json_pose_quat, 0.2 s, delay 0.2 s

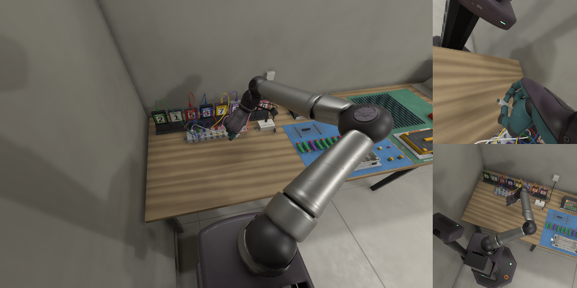R 498 -38 161, 20 8 -98, -66 74 -8, 0, tips 18 35 105, 19 56 108, 7 45 62, -10 43 55, -22 42 50. Base. Camera 16 138 758, 60 -12 -79, -19 -98 0
{"arm": {"position": [0.498, -0.038, 0.161], "rotation": [0.109, -0.358, 0.927, 0.000], "gripper": 0.000, "thumb": [0.018, 0.035, 0.105], "index": [0.019, 0.056, 0.108], "middle": [0.007, 0.045, 0.062], "ring": [-0.010, 0.043, 0.055], "little": [-0.022, 0.042, 0.050]}, "base": [0.000, 0.000, 0.000]}

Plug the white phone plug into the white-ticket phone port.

{"arm": {"position": [0.528, 0.063, 0.201], "rotation": [0.256, -0.247, 0.934, 0.004], "thumb": [0.020, 0.055, 0.093], "index": [0.023, 0.036, 0.093], "ring": [-0.010, 0.042, 0.055]}}
